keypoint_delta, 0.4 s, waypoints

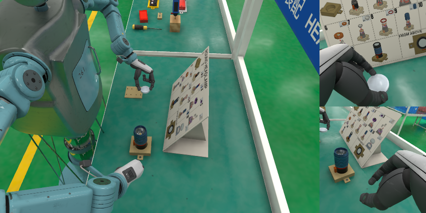R -97 722 367, -25 88 41, 85 0 53, 12, tips 16 28 124, 15 66 125, 6 43 74. L -57 804 838, 3 88 -48, -100 0 -7, 24, tips 15 -18 124, 15 -72 125, 6 -44 63. Base. Camera 904, 1 75 67, 100 -1 0

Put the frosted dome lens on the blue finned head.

R500501500504499503496499498t500500500i501499500m500500499 L533470409489500510459500494t501489498i501511498m500500499 B500500500
